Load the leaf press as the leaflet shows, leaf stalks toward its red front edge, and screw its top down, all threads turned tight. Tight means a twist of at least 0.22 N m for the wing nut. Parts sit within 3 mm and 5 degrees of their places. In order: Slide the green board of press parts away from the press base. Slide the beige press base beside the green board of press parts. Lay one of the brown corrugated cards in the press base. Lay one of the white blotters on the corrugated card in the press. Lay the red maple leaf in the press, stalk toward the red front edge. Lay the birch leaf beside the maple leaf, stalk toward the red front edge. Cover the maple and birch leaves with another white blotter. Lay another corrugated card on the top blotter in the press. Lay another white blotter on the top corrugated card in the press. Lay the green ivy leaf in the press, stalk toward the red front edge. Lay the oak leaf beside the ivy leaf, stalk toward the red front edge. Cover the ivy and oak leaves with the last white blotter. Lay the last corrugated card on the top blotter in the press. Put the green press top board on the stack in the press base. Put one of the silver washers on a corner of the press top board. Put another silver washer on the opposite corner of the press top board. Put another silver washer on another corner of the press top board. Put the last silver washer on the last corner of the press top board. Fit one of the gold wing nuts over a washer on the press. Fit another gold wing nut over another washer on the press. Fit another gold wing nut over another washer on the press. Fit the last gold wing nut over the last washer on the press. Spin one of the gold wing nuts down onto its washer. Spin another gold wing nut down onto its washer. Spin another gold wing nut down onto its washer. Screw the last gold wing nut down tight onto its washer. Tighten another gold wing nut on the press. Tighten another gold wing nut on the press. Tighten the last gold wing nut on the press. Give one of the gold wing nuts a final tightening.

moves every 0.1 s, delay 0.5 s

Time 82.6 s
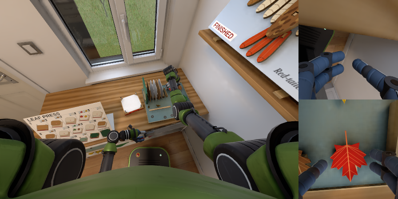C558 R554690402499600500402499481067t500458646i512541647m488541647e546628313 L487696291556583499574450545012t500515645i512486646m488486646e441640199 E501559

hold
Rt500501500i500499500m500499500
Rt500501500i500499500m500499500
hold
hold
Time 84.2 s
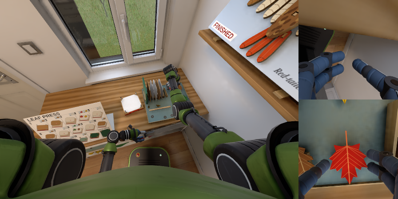C558 R553683403499600498402499481058t500462646i512537647m488538647e545627314 L487696291556583499574450545012t500515645i512486646m488486646e441640199 E501559

R447442508493499502500
R440449503495497501500
R433459496496496499500
R428469490497494498500
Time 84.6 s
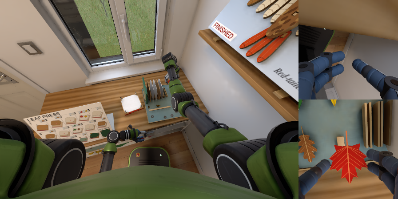C558 R545664407495599489402493483058t500462646i512537647m488538647e542613325 L487696291556583499574450545012t500515645i512486646m488486646e441640199 E501559

R425479483498493497500
R424486479499492496500
R424493474501492496500
R425498471502492496500
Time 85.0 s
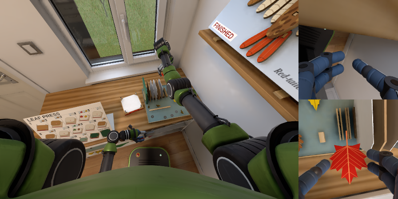C558 R523645409495598482402491480058t500462646i512537647m488538647e532596332 L487696291556583499574450545012t500515645i512486646m488486646e441640199 E501559

R427505467503493497500
R430512465504493497500
R436522461505494499500
R442532459505495501500
